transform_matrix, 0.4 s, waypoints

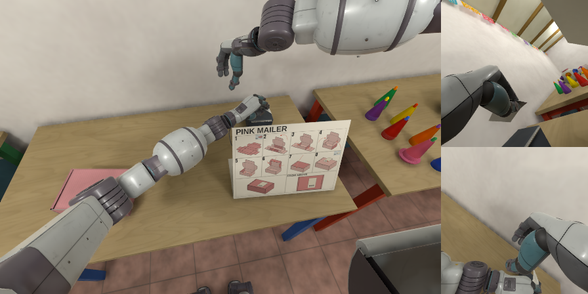R 677 -129 1136, 5 17 -98, 96 27 10, 52, tips 21 22 153, 29 94 155, 6 94 154. L 699 -305 950, 38 -77 -51, -22 46 -86, 0, tips 21 -48 153, 25 -66 155, 8 -54 85. Base. Head -9 54. Camera 110 -12 1532, 58 -9 -81, -16 -99 0
right matrix: -0.284 0.957 0.051 0.677 0.948 0.272 0.165 -0.129 0.144 0.096 -0.985 1.136; gripper: 0.052; thumb: 0.021 0.022 0.153; index: 0.029 0.094 0.155; middle: 0.006 0.094 0.154
left matrix: -0.897 -0.221 0.382 0.699 -0.442 0.455 -0.773 -0.305 -0.003 -0.862 -0.506 0.950; gripper: 0.000; thumb: 0.021 -0.048 0.153; index: 0.025 -0.066 0.155; middle: 0.008 -0.054 0.085
base: 0.000 0.000 0.000
head: -0.163 0.947

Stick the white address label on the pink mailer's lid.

right matrix: -0.284 0.957 0.053 0.677 0.948 0.272 0.166 -0.130 0.144 0.097 -0.985 1.137; thumb: 0.022 0.021 0.153
left matrix: -0.898 -0.218 0.383 0.699 -0.441 0.453 -0.775 -0.305 -0.005 -0.864 -0.503 0.951; thumb: 0.021 -0.051 0.153; index: 0.025 -0.064 0.153
